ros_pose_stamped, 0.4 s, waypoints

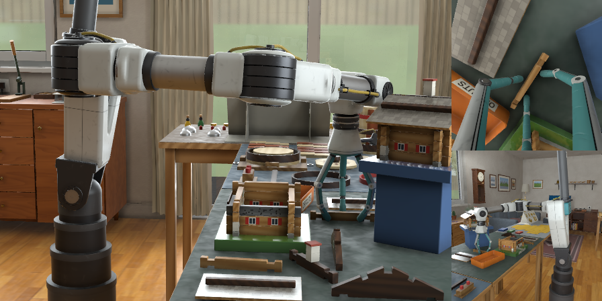R 616 15 14, 1 4 -100, -4 -100 -4, 52, tips 0 -16 199, 36 20 199, -35 20 199. Base. Camera 432 -1606 425, -5 99 -16, 100 6 1
pose: {position: {x: 0.6161, y: 0.0146, z: 0.0141}, orientation: {x: -1.000, y: 0.020, z: -0.005, w: 0.021}}
gripper: {position: 0.0523}
thumb: {thumb_x: 0.0000, thumb_y: -0.0160, thumb_z: 0.1993}
index: {index_x: 0.0355, index_y: 0.0205, index_z: 0.1992}
middle: {middle_x: -0.0353, middle_y: 0.0203, middle_z: 0.1991}
base: {forward: 0.0000, left: 0.0000, turn_left: 0.000}

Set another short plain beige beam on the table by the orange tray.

pose: {position: {x: 0.6141, y: 0.0141, z: 0.0425}, orientation: {x: -1.000, y: 0.020, z: -0.005, w: 0.021}}
gripper: {position: 0.0515}
thumb: {thumb_x: 0.0000, thumb_y: -0.0158, thumb_z: 0.1992}
index: {index_x: 0.0351, index_y: 0.0208, index_z: 0.1991}
middle: {middle_x: -0.0351, middle_y: 0.0196, middle_z: 0.1992}
base: {forward: 0.0000, left: 0.0001, turn_left: 0.000}
